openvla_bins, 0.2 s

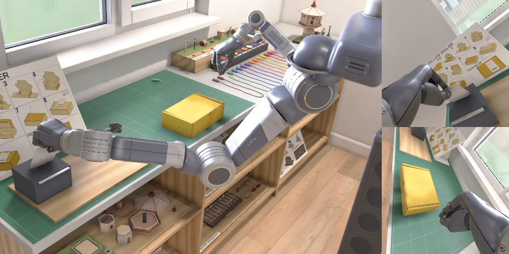R 121 -219 1694, -13 86 49, -97 0 -26, 0, tips 14 42 124, 22 52 126, 4 50 125, -13 51 122, -28 53 110. L -376 52 1140, -50 51 70, 61 78 -13, 0, tips 15 -41 124, 17 -52 126, 6 -45 65, -10 -41 58, -22 -41 53. Base. Camera 1572, 6 -86 -50

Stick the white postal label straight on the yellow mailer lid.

128 128 128 128 128 128 2 129 129 128 128 128 128 128 128 128 128 128 128 128 128 128 129 105 116 128 128 128 0 128 128 128 128 128 128 128 128 128 128 128 128 128 128 128 128 128 128
